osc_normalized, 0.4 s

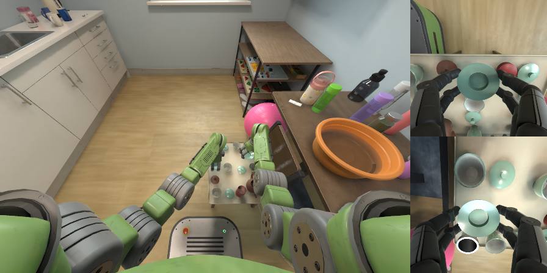R 565 -294 525, 1 0 -100, -16 99 0, 63, tips 18 -40 147, 18 39 147, -18 39 147, -18 -39 147. L 497 -64 529, 1 -1 -100, 100 -1 1, 62, tips 18 39 147, 18 -39 147, -18 -39 147, -18 39 147. Base. Head 0 53. Camera 107 -2 1343, 60 0 -80, 0 -100 0

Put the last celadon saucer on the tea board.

[0.090, 0.156, 0.537, -0.013, 0.001, 0.067, 0.04, 0.000, 0.000, 0.000, 0.000, 0.000, 0.000, 0.000, 0.000, 0.000, 0.000, 0.000, 0.000, 0.216, 0.187, 0.528, 0.006, 0.010, 0.122, 0.08, 0.000, 0.000, 0.000, 0.000, 0.000, 0.000, 0.000, 0.000, 0.000, 0.000, 0.000, 0.000, 0.000, 0.000, 0.000, 0.000, 0.000]
